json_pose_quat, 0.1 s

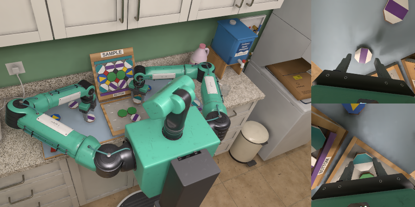R 580 -84 60, 0 0 -100, -70 -71 0, 55. L 556 225 56, 0 0 -100, 76 -65 0, 68. Base. Camera -412 373 1207, 59 -35 -73, -41 -91 11
{"right": {"position": [0.580, -0.084, 0.060], "rotation": [0.002, 0.925, -0.380, 0.001], "gripper": 0.055}, "left": {"position": [0.556, 0.225, 0.056], "rotation": [0.001, -0.910, -0.416, 0.002], "gripper": 0.068}, "base": [0.000, 0.000, 0.000]}

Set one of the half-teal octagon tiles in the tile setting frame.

{"right": {"position": [0.580, -0.085, 0.059], "gripper": 0.046}, "left": {"position": [0.556, 0.223, 0.056]}}
